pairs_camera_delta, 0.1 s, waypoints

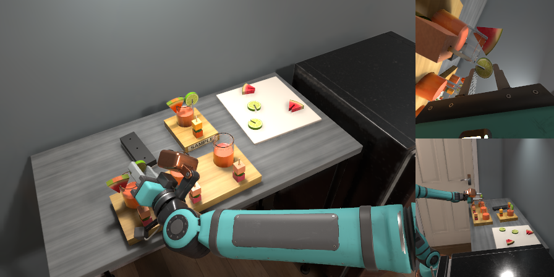R -159 75 804, -56 -49 67, -64 -27 -72, 37. Base. Camera 1625, -5 -71 -70

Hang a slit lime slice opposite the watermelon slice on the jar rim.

position x=+1 y=+19 z=+18 rotation rx=+0.3 ry=+0.2 rz=-0.2 grip=-2 | base forward=+0 left=+0 turn_left=+0.0
